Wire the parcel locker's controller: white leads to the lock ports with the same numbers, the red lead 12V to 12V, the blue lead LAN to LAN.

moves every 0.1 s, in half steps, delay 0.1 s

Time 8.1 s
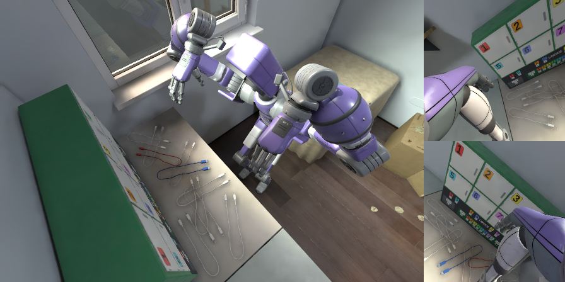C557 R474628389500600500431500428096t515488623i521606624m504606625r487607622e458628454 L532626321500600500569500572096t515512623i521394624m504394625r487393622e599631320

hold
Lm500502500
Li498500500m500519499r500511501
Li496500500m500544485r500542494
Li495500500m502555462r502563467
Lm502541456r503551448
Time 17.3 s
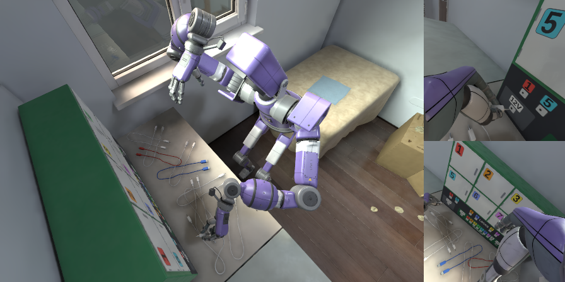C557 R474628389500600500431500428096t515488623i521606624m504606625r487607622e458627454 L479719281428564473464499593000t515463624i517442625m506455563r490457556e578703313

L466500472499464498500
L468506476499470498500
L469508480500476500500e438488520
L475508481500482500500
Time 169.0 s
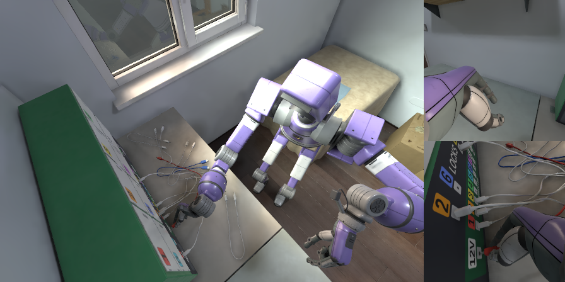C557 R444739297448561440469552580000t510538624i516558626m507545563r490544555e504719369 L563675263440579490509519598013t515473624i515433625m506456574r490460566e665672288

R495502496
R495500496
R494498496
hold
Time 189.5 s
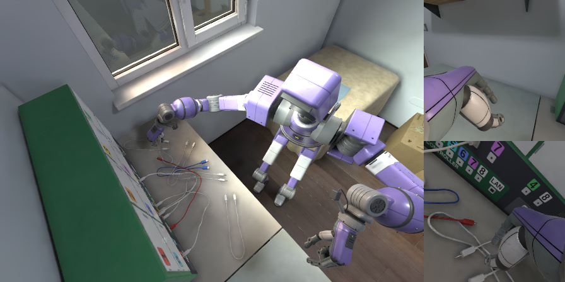C557 R409738405493599510423501436012t515527625i516566625m506543574r490540566e491710451 L563675263440579490509519598013t515473624i515433625m506456574r490460566e665672288

R495500496505466506500
R495500496503466505500
R495500496503464505500
R495500496504464507500
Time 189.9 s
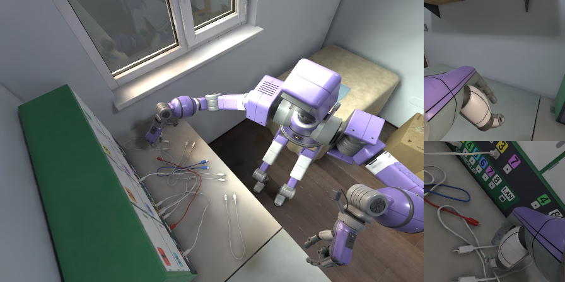C557 R407738404487599511439500420012t515527625i516566625m506543574r490540566e490708451 L563675263440579490509519598013t515473624i515433625m506456574r490460566e665672288

R495500496504464507500
R497502495504464507500
R497502495502464508500
R495504496502464508500
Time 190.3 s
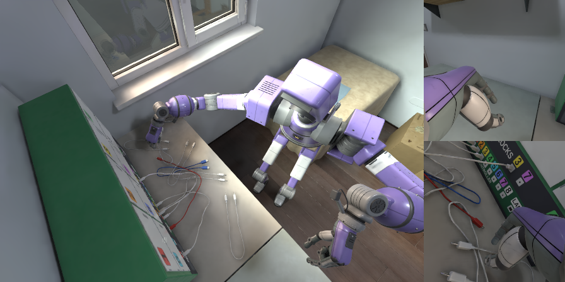C557 R406738403478597508466500406012t515527625i516566625m506543574r490540566e488706449 L563675263440579490509519598013t515473624i515433625m506456574r490460566e665672288

R495502496501466506500
R496502497503472505500
R496500497502478504500
R495502496500484504500
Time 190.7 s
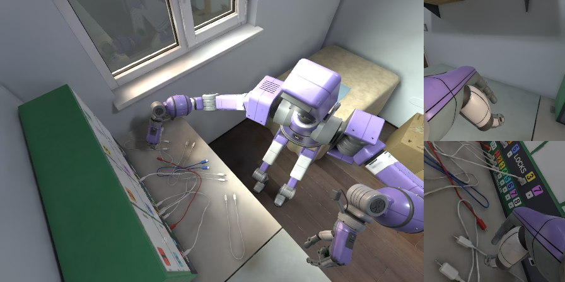C557 R405738402473596504486500401012t515527625i516566625m506543574r490540566e486704448 L563675263440579490509519598013t515473624i515433625m506456574r490460566e665672288

R495502496499492503500
hold
hold
hold
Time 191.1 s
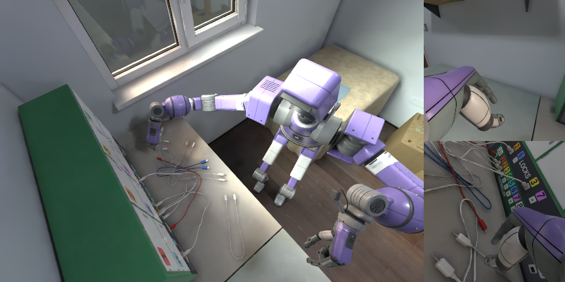C557 R404738401471596502493500400012t515527625i516566625m506543574r490540566e485704446 L563675263440579490509519598013t515473624i515433625m506456574r490460566e665672288

R513504500
R529508499500498500500
R540518500
R545524500
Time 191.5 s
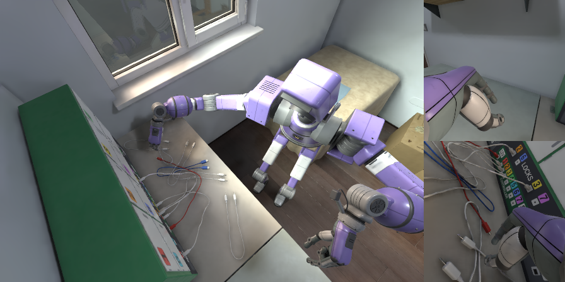C557 R408740401471596502494500400012t515527625i516566625m506543574r490540566e487706448 L563675263440579490509519598013t515473624i515433625m506456574r490460566e665672288

R536528500
R522526500
R511524499
R504518498
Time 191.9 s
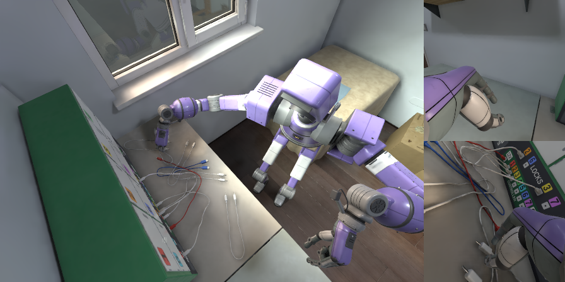C557 R415745401471596502494500400012t515527625i516566625m506543574r490540566e493711452 L563675263440579490509519598013t515473624i515433625m506456574r490460566e665672288

R500510500
hold
hold
Rt500506499i500497500
hold
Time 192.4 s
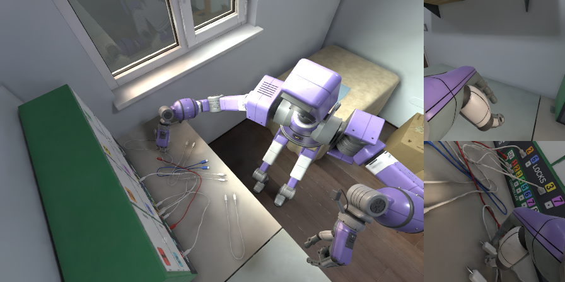C557 R415747401471596501494500400012t515527625i516566625m506543574r490540566e494713452 L563675263440579490509519598013t515473624i515433625m506456574r490460566e665672288

Rt500506500i500496501
Rt500504500i500496500
Rt500503500i500494500
Rt500504500i501493500
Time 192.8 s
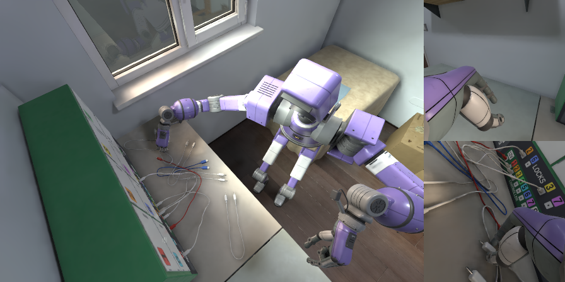C557 R415747401471596501494500400004t515534624i515563626m506543574r490540566e494713452 L563675263440579490509519598013t515473624i515433625m506456574r490460566e665672288

Rt500502500i501493500
Rt500499500i501491499
Rt500506498i501491497
Rt501515495i503483494m501500498r500500498
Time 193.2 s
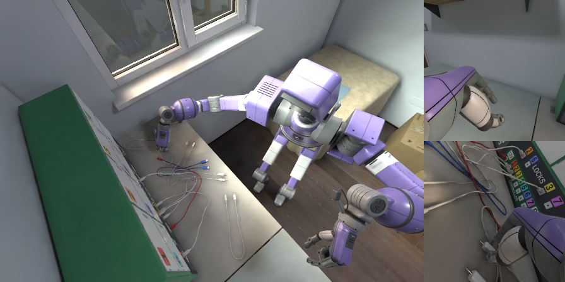C557 R415747401471596501494499400002t515534625i516558627m506543574r490540566e494713452 L563675263440579490509519598013t515473624i515433625m506456574r490460566e665672288

Rt502523492i504477490m501500497r500500497
Rt502524491i504476490
Rm500500497r500500497
Rm500500497r500500497
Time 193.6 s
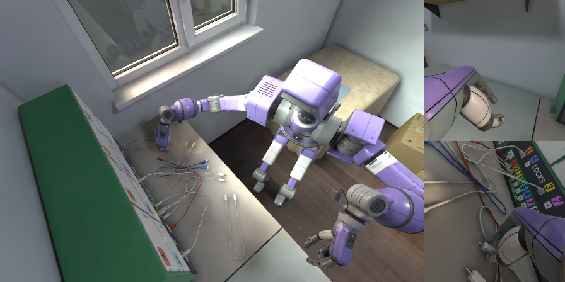C557 R415746401470596501494499400000t514536624i518557626m507543571r490540563e494712452 L563675263440579490509519598013t515473624i515433625m506456574r490460566e665672288

Rm500500497
Rm500500497r500501497
hold
R503502501m500500497r500501497
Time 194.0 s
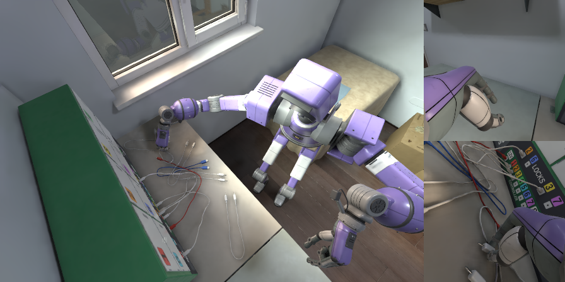C557 R415746401470596501494499400000t514536624i518557626m507543567r490541559e494712452 L563675263440579490509519598013t515473624i515433625m506456574r490460566e665672288

R506500499
R516498496
R529498494m500501498r500501499
R539500493
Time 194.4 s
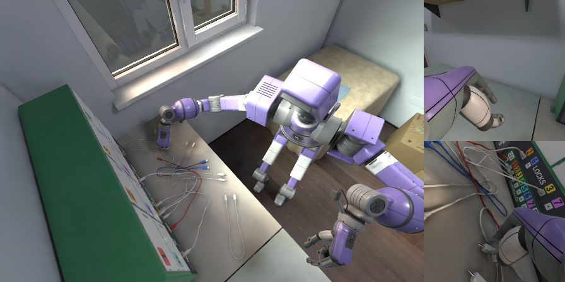C557 R417746400471596502494500400000t513536624i518557626m507543565r490542557e494713453 L563675263440579490509519598013t515473624i515433625m506456574r490460566e665672288

R546500494
R544500493
R535502494
R521504496
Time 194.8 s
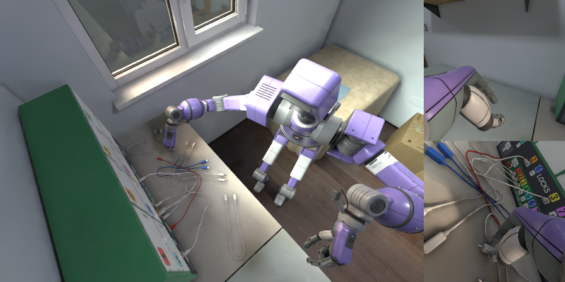C557 R426746399470596502494500400000t512536624i518556626m507544563r490542556e500717456 L563675263440579490509519598013t515473624i515433625m506456574r490460566e665672288

R511502499
hold
hold
hold
R499494498500504500500
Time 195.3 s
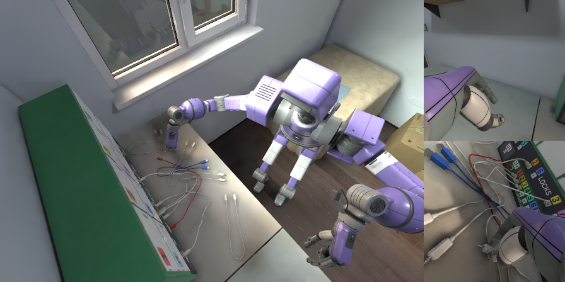C557 R428746399471596501494500400000t512536624i518556626m507544563r490542556e502718457 L563675263440579490509519598013t515473624i515433625m506456574r490460566e665672288

R500486500500508500500
R500478500500514500500
R505474502500520500500
R513476507500526500500
